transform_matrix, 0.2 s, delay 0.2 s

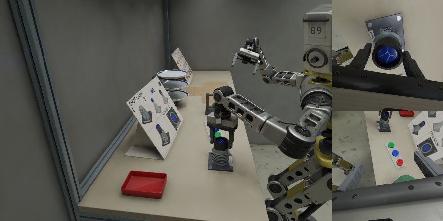R 400 -89 291, 3 84 -54, 92 19 35, 110. L 376 405 95, 0 -1 -100, 99 -13 0, 68. Base. Camera 163 1233 602, 45 -80 -39, -88 -47 -5
right matrix: -0.399 0.916 0.032 0.400 0.508 0.192 0.840 -0.089 0.763 0.351 -0.542 0.291; gripper: 0.110
left matrix: 0.130 0.991 -0.003 0.376 0.991 -0.130 -0.007 0.405 -0.008 -0.002 -1.000 0.095; gripper: 0.068
base: 0.000 0.000 0.000

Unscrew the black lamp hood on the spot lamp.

right matrix: -0.399 0.916 0.031 0.399 0.508 0.192 0.840 -0.089 0.763 0.351 -0.542 0.291
left matrix: 0.863 0.506 0.001 0.376 0.506 -0.863 -0.011 0.405 -0.005 0.010 -1.000 0.095
